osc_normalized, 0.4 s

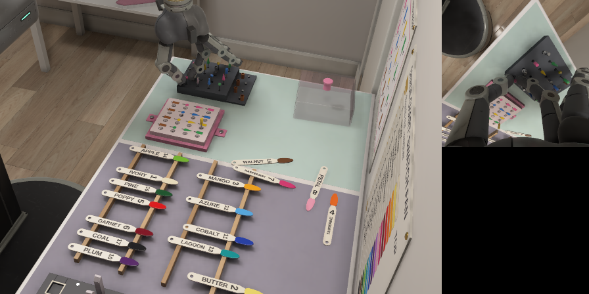R 477 198 49, 5 6 -100, 72 69 8, 4, tips 0 -15 176, 30 119 162, 0 12 178, -30 119 162. Base. Camera 799 -741 739, -18 71 -68, 96 26 3

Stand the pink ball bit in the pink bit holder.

[0.023, -0.077, 0.242, 0.000, 0.000, 0.000, 1.00, 0.000, 0.008, -0.006, 0.000, -0.006, 0.007, 0.000, -0.007, 0.003, 0.000, -0.006, 0.007, 0.000, 0.000, 0.000]
